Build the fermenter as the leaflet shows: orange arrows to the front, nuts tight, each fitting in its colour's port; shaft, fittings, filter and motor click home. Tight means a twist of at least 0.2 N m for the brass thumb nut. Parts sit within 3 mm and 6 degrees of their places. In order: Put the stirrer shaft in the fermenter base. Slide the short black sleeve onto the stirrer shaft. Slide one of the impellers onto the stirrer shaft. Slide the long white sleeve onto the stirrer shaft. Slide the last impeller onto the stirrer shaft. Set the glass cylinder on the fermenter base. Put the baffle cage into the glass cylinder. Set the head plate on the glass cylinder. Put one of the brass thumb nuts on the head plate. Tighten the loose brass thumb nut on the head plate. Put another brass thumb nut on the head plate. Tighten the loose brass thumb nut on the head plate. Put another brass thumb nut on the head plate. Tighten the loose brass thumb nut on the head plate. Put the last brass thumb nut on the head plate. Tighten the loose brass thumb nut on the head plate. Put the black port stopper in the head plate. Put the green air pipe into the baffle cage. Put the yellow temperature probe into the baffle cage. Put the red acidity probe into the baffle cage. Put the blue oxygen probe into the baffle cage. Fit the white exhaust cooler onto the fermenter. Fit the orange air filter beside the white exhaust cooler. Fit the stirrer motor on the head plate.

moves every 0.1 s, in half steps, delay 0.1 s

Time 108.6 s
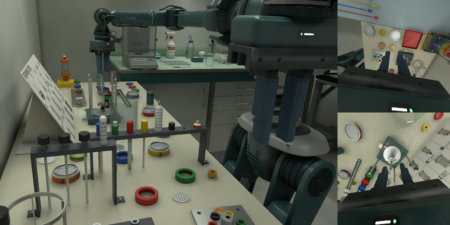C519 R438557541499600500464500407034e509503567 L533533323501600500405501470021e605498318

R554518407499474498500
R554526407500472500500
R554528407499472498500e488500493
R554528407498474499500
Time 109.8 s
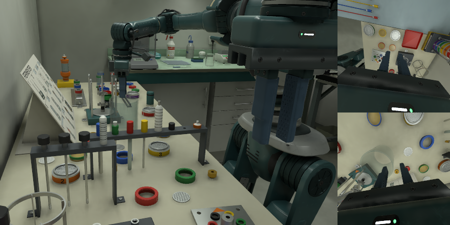C519 R463571497500600501507501400034e502508561 L533533323501600500405501470021e605498318

hold
hold
hold
hold
R495518505
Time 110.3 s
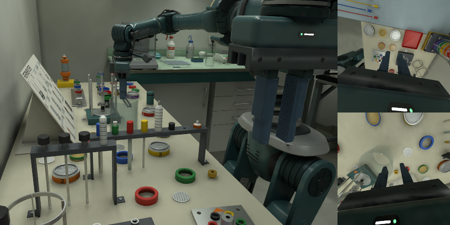C519 R464571497500600500507500400034e502508561 L533533323501600500405501470021e605498318

R494538510
R496548507
R499544502
R501538502
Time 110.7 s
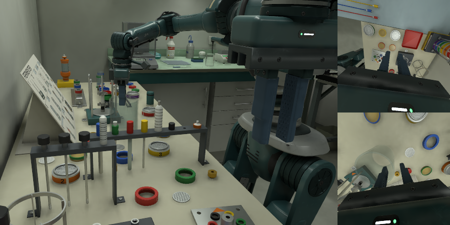C519 R462579498500600500507500400034e502510560 L533533323501600500405501470021e605498318

R502530501
R500518500
hold
hold
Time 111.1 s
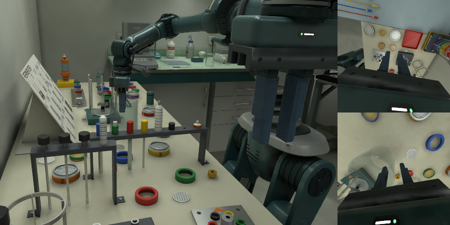C519 R463584498500600500507500400034e502511560 L533533323501600500405501470021e605498318

hold
hold
R500500500500500500492
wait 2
R500500500500500500492
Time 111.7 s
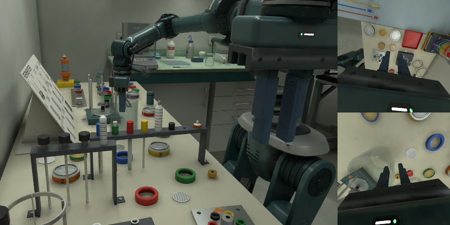C519 R462584498500600500507500400026e502511560 L533533323501600500405501470021e605498318

hold
R500500500500500500492
hold
R502500499500500500496
